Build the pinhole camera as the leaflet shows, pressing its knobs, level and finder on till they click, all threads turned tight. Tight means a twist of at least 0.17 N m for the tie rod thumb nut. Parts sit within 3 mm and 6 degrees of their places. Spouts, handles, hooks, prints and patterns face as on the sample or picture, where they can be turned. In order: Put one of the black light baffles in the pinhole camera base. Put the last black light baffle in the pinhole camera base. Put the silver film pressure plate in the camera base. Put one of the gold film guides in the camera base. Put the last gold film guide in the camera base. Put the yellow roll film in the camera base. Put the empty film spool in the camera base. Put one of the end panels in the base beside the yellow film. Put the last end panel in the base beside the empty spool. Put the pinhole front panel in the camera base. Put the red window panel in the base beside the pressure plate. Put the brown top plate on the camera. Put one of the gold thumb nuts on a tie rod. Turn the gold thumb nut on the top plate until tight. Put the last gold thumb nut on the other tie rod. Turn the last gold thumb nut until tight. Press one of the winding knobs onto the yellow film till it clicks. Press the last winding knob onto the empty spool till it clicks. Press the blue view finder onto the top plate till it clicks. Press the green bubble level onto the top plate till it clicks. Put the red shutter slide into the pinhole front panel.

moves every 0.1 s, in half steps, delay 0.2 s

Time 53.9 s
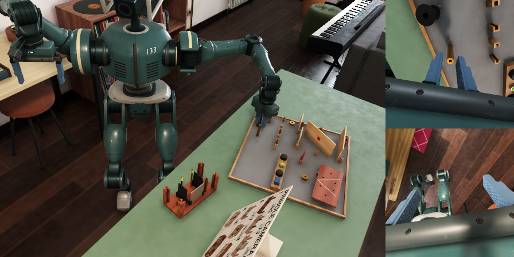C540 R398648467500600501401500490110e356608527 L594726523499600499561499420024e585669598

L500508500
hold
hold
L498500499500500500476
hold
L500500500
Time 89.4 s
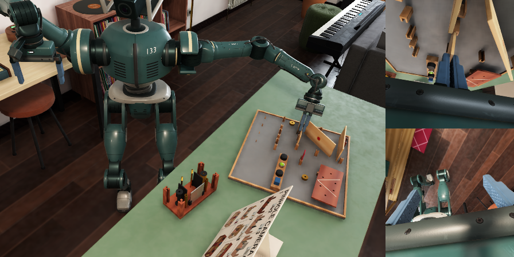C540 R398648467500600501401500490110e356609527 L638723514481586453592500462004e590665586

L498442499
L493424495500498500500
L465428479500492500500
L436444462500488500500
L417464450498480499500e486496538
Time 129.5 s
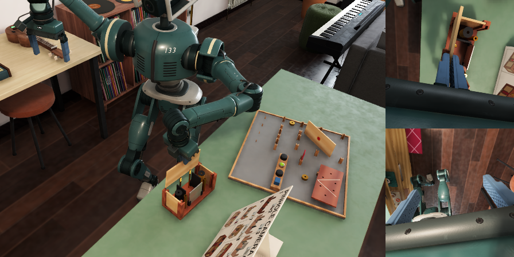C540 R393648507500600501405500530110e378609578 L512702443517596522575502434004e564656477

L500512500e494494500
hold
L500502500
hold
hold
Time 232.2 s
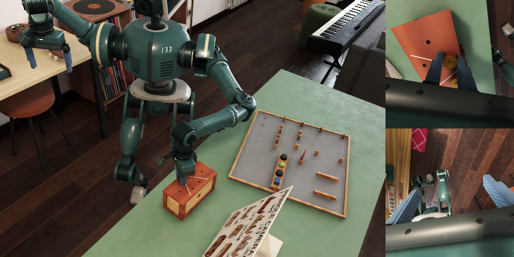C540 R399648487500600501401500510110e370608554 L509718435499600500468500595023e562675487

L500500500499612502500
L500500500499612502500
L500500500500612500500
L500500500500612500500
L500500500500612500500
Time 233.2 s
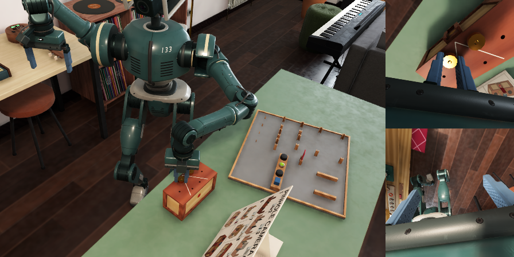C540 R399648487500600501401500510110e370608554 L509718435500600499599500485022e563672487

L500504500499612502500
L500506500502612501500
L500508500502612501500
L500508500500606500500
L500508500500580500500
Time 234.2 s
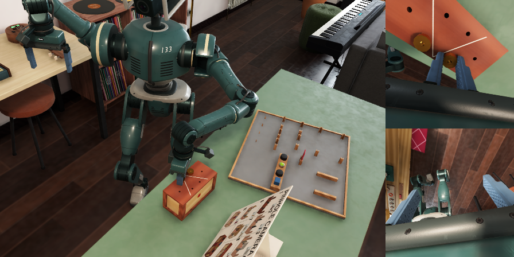C540 R399648488500600501401500510110e370608554 L509718435499600499470499405022e564671487

L500508500500538500500
L500508500500538500500
L500508500500536500500
L500508500500536500500
L500508500500536500500
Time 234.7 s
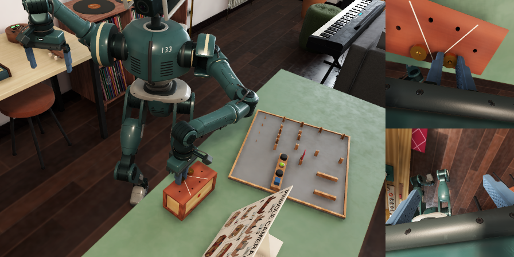C540 R399648487500600501401500510110e370608554 L509718435499600499439499421022e564670487

L500508500500536500500
L500508500500538500500
L500508500500538500500
L500508500500536500500
L500508500500536500500
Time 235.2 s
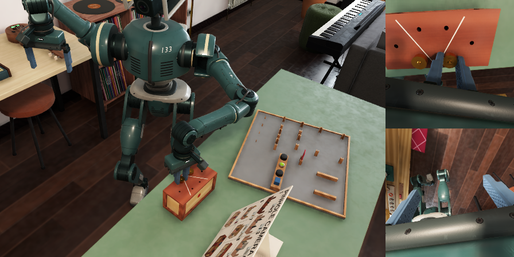C540 R399648487500600501401500510110e370608554 L509718435499600499416499446022e564670487

L500508500500538500500
L500508500500538500500
L500508500500536500500
L500508500500536500500
L500508500500536500500
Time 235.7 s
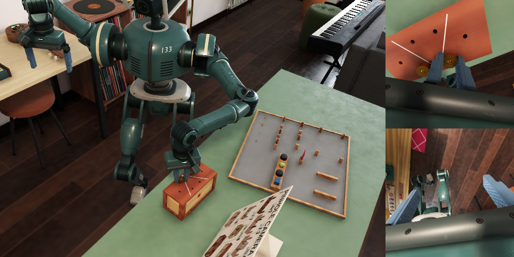C540 R399648487500600501401500510110e370608554 L509718435499600499402499478022e564670487

L500508500500538500500
L500508500500538500500
L500508500500536500500
L500508500500536500500
L500508500502536501500
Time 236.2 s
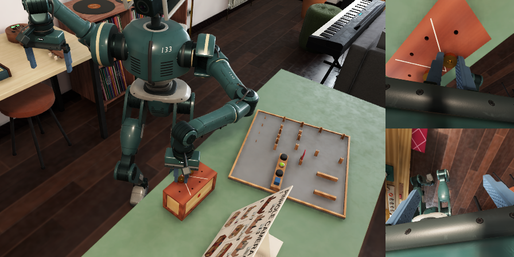C540 R399648487500600501401500510110e370608554 L509718435499600499401499513022e564670487

L500508500502528501500
L500500500500492500500
hold
hold
hold
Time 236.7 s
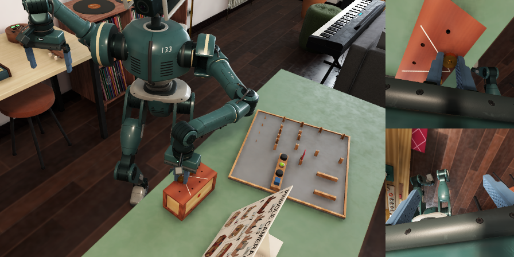C540 R399648487500600501401500510110e370608554 L509718435499600499405499532022e564669487

hold
L501500498500502500500
L501500498500506500500
L500500500500508500500
hold
hold
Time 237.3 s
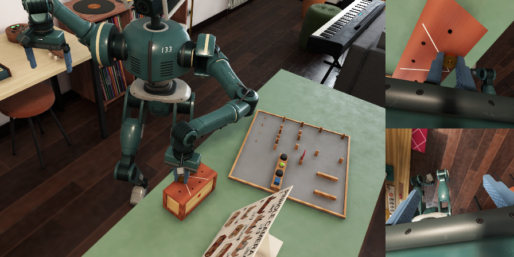C540 R399648487500600501401500510110e370608554 L510718435499600499405499531022e564669487

L500500500500502500510
L500500500500502500509
hold
hold
hold
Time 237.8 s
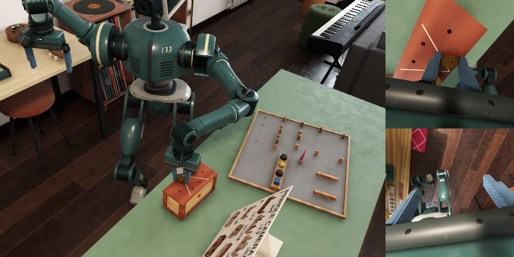C540 R399648487500600501401500510110e370608554 L509718435499600499406499533031e564669487

hold
L500488500
L504476502
L523466507500496500500
L548466514500494500500
L575480523500488500500
L592496530500480500520
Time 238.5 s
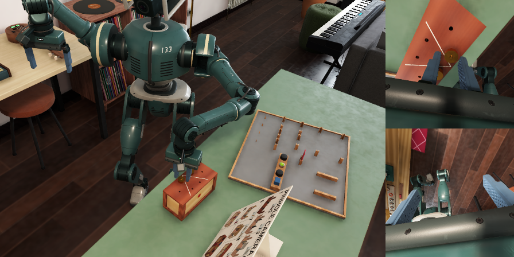C540 R399648487500600501401500510110e370608554 L511713435499600499405500532031e565667488

L600508531500474500500
L600512529500472500500
L599516529502472501500
L598520530502472501500
L600520531501472498500
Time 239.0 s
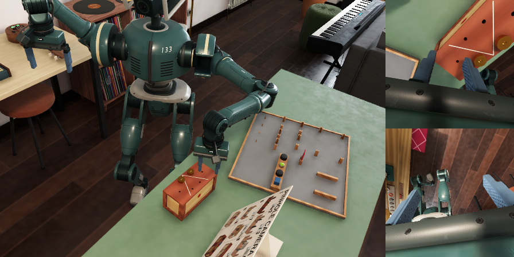C540 R399648487500600501401500510110e370608554 L535712443499600499401499514051e584668500

L600518531501472498500
L598518530500472500500
L598518530500474500500
L599518529500474500500
L599518529500472500500
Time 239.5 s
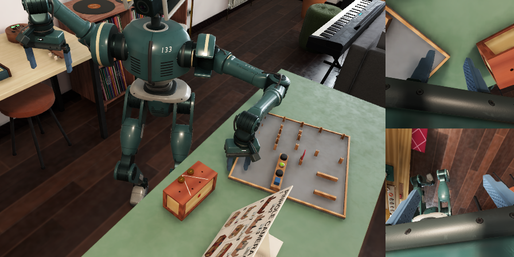C540 R399648487500600501401500510110e370608554 L562717451499600499401499487051e599669517

L598520530500472500500
L598520530500472500500
L590520529501478498500
L579522525501482498500
L563522520500488500500
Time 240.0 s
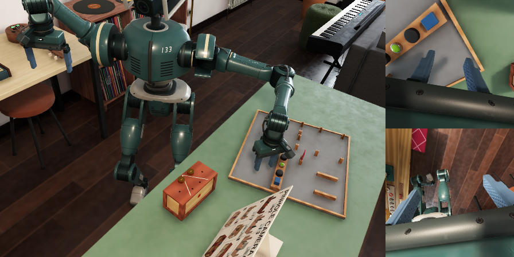C540 R399648487500600501401500510110e370608554 L589723459499600499407498462051e607668533

L548522516500494500500
L530520511
L516516504
L506510502
L500504500
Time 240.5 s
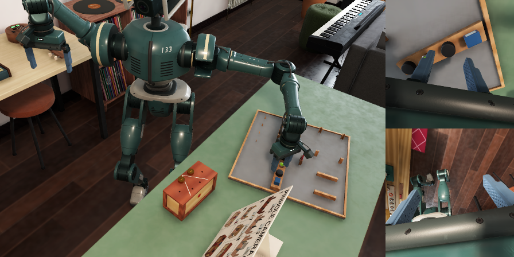C540 R399648487500600501401500510110e370608554 L604728464499600499412499453051e609667540

hold
hold
L502506496500500500484
L502514494
L502522494
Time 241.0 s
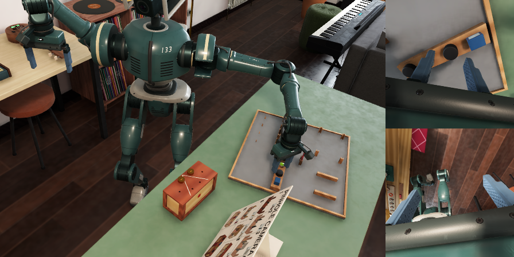C540 R399648487500600501401500510110e370608554 L605730464500600499412499453051e609668540

L500524496
L500518500
L500510500
L500504500
L500502500
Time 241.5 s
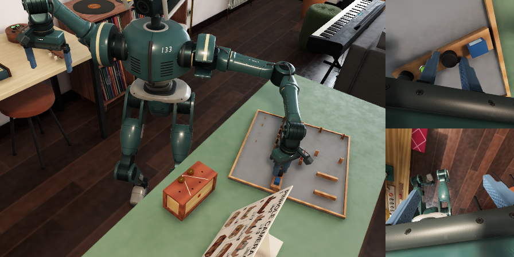C540 R399648487500600501401500510110e370608554 L606735463499600499412499453035e608669538

L500500500500502500465
L500500500
hold
hold
hold
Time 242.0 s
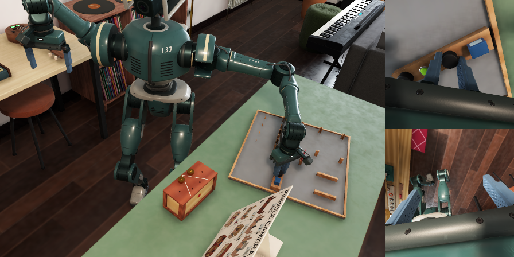C540 R399648487500600501401500510110e370608554 L605735463499600499411499454026e608669538

hold
L500488500
L500472500
L496450498
L486436496
L458436491
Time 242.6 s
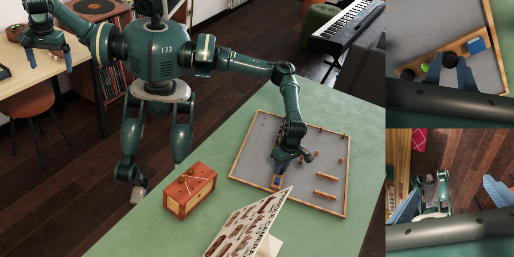C540 R399648487500600501401500510110e370608554 L605731463499600499411499454026e609668539

L426446484502502501500
L409460479502504501500e490496463
L403472478500506500500e487496458
L400478479500506500500e483498454
L398482479500506500500
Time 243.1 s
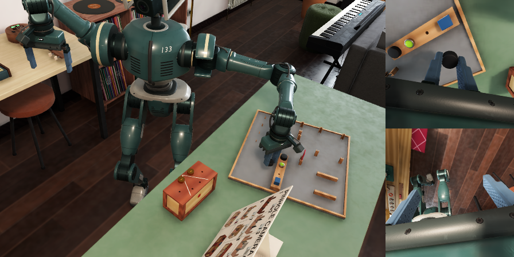C540 R399648487500600501401500510110e370608554 L589717459500600499410499456026e607667534

L398482479500506500500
L398482479499506502500
L400480479499506502500
L401482478500506500500
L399482477500506500500
